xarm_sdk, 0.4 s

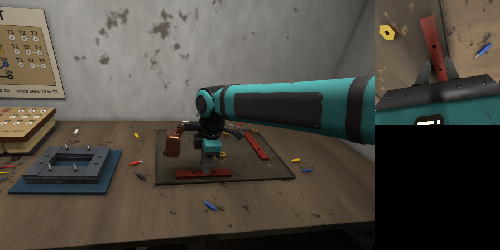R 551 374 45, 0 0 -100, -97 -24 0, 35. Camera 53 405 465, 87 6 -48, 11 -99 7
arm.set_servo_cartesian([551.0, 373.8, 44.9, -179.9, 0.0, -76.3])
arm.set_gripper_position(268)

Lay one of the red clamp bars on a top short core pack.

arm.set_servo_cartesian([551.2, 375.5, 23.2, -179.9, 0.0, -76.3])
